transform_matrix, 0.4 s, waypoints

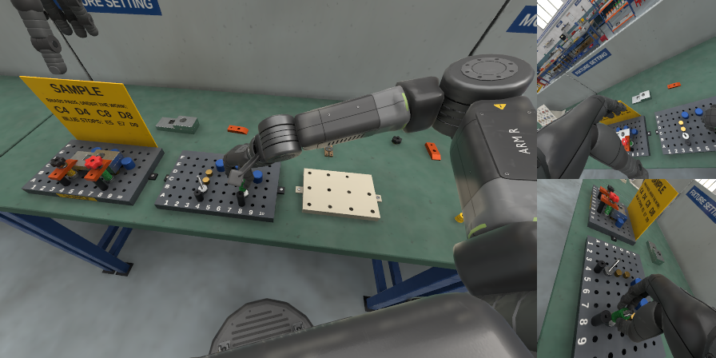R 426 -19 87, 0 0 -100, 76 65 0, 11, tips 15 31 124, 24 56 126, 6 58 125, -10 43 56, -22 42 51. L 429 166 432, 0 0 -100, -100 0 0, 96, tips 15 12 123, 21 -106 124, 4 -106 125, -13 -107 122, -28 -104 102. Base. Head -12 51. Camera 73 -15 543, 60 -13 -79, -21 -98 0
right matrix: -0.647 0.762 0.002 0.426 0.762 0.647 -0.001 -0.019 -0.002 0.001 -1.000 0.087; gripper: 0.011; thumb: 0.015 0.031 0.124; index: 0.024 0.056 0.126; middle: 0.006 0.058 0.125; ring: -0.010 0.043 0.056; little: -0.022 0.042 0.051
left matrix: 0.001 -1.000 -0.001 0.429 -1.000 -0.001 0.000 0.166 0.000 0.001 -1.000 0.432; gripper: 0.096; thumb: 0.015 0.012 0.123; index: 0.021 -0.106 0.124; middle: 0.004 -0.106 0.125; ring: -0.013 -0.107 0.122; little: -0.028 -0.104 0.102
base: 0.000 0.000 0.000
head: -0.213 0.894

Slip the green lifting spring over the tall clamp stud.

right matrix: -0.647 0.762 0.003 0.426 0.762 0.647 0.000 -0.020 -0.002 0.002 -1.000 0.073; gripper: 0.000; thumb: 0.017 0.041 0.122; index: 0.023 0.050 0.123; middle: 0.006 0.055 0.124; little: -0.022 0.041 0.051
left matrix: 0.001 -1.000 -0.003 0.429 -1.000 -0.001 0.000 0.166 0.000 0.003 -1.000 0.429
